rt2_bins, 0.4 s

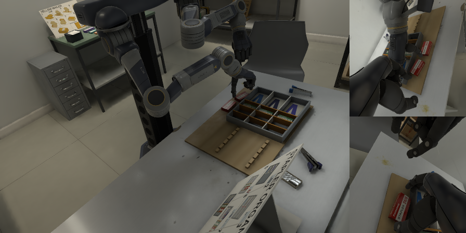R 428 122 798, 1 0 -100, 26 97 0, 76, tips 14 1 124, 24 92 125, 6 92 125, -10 40 66, -21 40 59. L 359 202 882, 0 0 -100, -70 71 0, 24, tips 15 -20 124, 15 -75 126, 6 -43 75, -10 -40 66, -21 -39 60. Base. Camera 894 -675 1397, -61 50 -61, 72 68 -16

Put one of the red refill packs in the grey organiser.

0 127 127 114 129 129 130 80 129 133 128 128 123 128 128 124 128 128 128 128 128 128 128 128 128 128 128 128 128 192 128 128 128 128 128 128 128 128 128 128 128 128 128 128 128 128 128 128
